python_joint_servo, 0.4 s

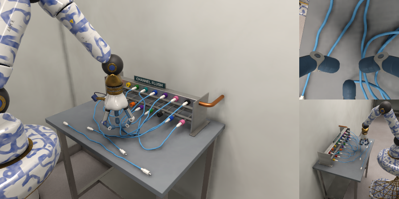R joints -15 28 -37 124 31 36 -37, 419 -109 81, 2 1 -100, 99 -14 2, 29, tips 0 -22 133, 19 11 133, -19 11 133. Torso joints 551. Base. Camera -45 -648 511, 71 57 -41, 63 -78 0
arm.servo_j([-0.255, 0.491, -0.653, 2.170, 0.538, 0.623, -0.640])
arm.gripper.move(0.029)
arm.move_thumb(0.000, -0.022, 0.133)
arm.move_index(0.019, 0.011, 0.133)
arm.move_middle(-0.019, 0.011, 0.133)
torso.move(0.551)
base.move(0.000, 0.000, 0.000)

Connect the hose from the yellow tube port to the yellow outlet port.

arm.servo_j([-0.040, 0.585, -0.573, 2.175, 0.625, 0.548, -0.813])
arm.move_index(0.019, 0.011, 0.132)
